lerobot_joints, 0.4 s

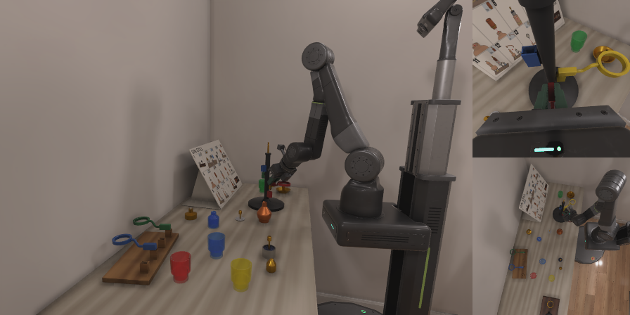R joints 30 34 138 -152 37 -5, 384 -192 124, 42 -56 -71, -81 -59 0, 12. Torso joints 438. Base. Camera 447 1009 450, 8 -98 -18, -100 -9 2
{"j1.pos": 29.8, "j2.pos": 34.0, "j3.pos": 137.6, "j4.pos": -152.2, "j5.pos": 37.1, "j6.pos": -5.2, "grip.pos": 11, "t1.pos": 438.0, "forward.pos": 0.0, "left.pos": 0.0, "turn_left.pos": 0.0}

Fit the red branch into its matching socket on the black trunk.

{"j1.pos": 30.1, "j2.pos": 37.1, "j3.pos": 137.1, "j4.pos": -153.7, "j5.pos": 39.8, "j6.pos": -3.7, "grip.pos": 0, "t1.pos": 438.0, "forward.pos": 0.0, "left.pos": -0.1, "turn_left.pos": 0.0}
